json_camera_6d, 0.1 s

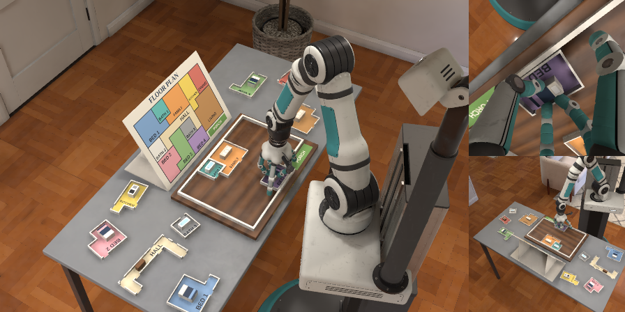R 138 54 1904, -1 68 73, -85 -39 35, 23, tips 0 -19 147, 88 -29 145, 11 16 146, -12 16 146, -89 -29 145. Base. Camera 1505, 0 -67 -75
{"arm": {"position": [0.138, 0.054, 1.904], "rotation": [-0.520, 0.623, -0.585, -0.854, -0.388, 0.346], "gripper": 0.023, "thumb": [0.000, -0.019, 0.147], "index": [0.088, -0.029, 0.145], "middle": [0.011, 0.016, 0.146], "ring": [-0.012, 0.016, 0.146], "little": [-0.089, -0.029, 0.145]}, "base": [0.000, 0.000, 0.000]}

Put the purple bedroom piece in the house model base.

{"arm": {"position": [0.139, 0.054, 1.903], "rotation": [-0.520, 0.623, -0.585, -0.854, -0.388, 0.346], "gripper": 0.024, "thumb": [0.000, -0.020, 0.147], "index": [0.089, -0.029, 0.145], "middle": [0.011, 0.017, 0.146], "ring": [-0.012, 0.017, 0.146], "little": [-0.089, -0.029, 0.145]}, "base": [0.000, 0.000, 0.000]}
